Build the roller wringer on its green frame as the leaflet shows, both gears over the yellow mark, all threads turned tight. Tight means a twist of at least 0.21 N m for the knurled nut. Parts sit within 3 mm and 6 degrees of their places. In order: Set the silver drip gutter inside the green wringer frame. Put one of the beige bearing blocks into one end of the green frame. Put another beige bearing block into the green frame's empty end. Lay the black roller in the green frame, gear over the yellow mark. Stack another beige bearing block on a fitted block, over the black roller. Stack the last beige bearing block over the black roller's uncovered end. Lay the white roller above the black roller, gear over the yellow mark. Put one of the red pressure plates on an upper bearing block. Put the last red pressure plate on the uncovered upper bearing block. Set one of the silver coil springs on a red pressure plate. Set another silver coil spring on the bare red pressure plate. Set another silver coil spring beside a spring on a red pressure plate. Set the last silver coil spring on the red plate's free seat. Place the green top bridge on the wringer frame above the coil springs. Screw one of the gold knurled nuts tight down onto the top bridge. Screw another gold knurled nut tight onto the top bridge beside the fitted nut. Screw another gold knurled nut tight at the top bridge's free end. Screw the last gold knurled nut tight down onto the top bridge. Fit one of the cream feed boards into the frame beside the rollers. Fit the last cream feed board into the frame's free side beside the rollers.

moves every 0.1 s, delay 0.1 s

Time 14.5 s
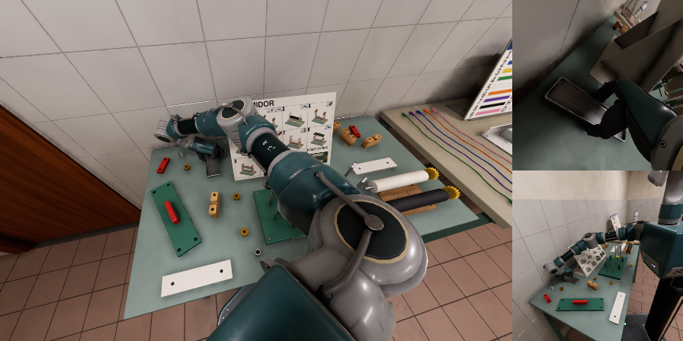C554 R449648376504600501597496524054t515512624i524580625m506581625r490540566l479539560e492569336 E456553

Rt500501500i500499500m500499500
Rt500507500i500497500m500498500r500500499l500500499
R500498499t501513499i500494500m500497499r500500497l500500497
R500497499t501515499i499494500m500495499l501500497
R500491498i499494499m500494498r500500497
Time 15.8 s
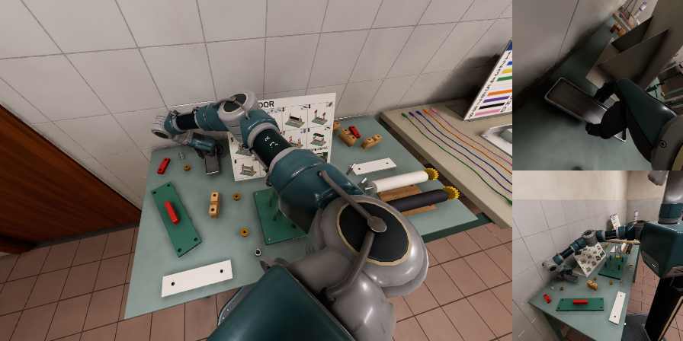C554 R450643376504600501597496524051t515513624i523579625m506579625r490540558l478540553e493566337 E456553

R502490491500493501500r500501499l500501498
R505480483500486500500
R508470475500478500500
R509463468500472500500r499501499
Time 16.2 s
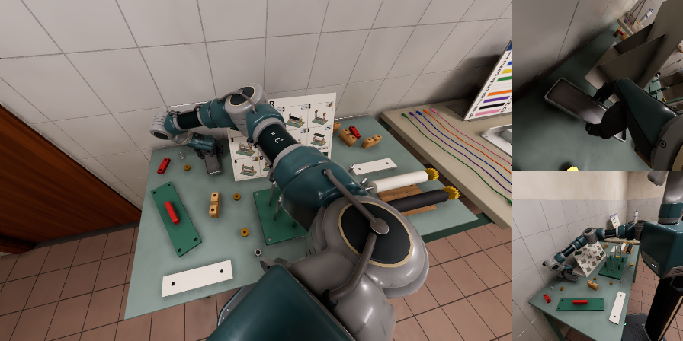C554 R451637371503600501592497538051t515513624i524579625m506579625r490541557l478542551e503559341 E456553

R510460465500469500500e533468509
R509461464500467500500e532469506
R509464465500467499500e529472503
R508467467500467499500
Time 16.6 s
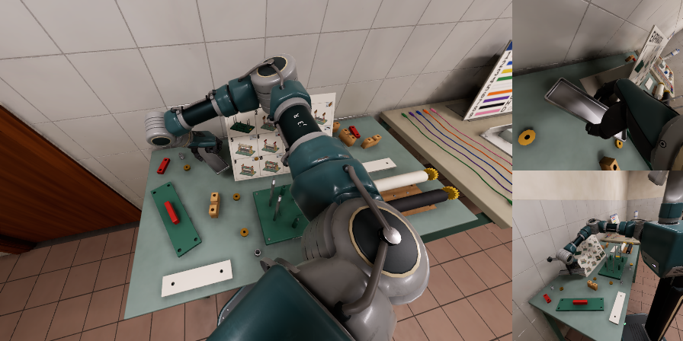C554 R455619355501600503560497580051t515513624i524579625m506579625r489542556l478542551e517546345 E456553

R508471470499467499500
R508474472499467500500
R508478474499467500500e534487498
R507481476500467500500e535490497
